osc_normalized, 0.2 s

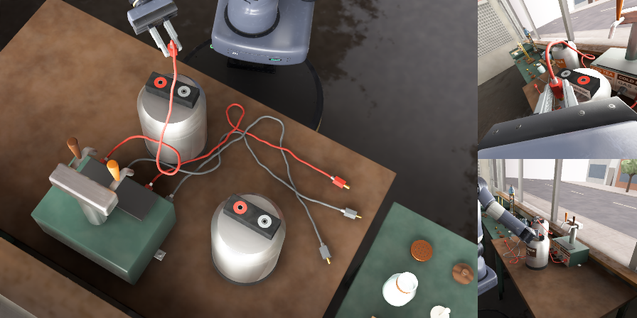R 382 -160 305, 74 61 -28, 62 -78 -6, 22. Camera 1224 89 1590, -41 -3 -91, -15 99 3

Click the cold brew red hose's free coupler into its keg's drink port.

[0.027, 0.034, 0.045, -0.007, -0.108, -0.002, 1.00]
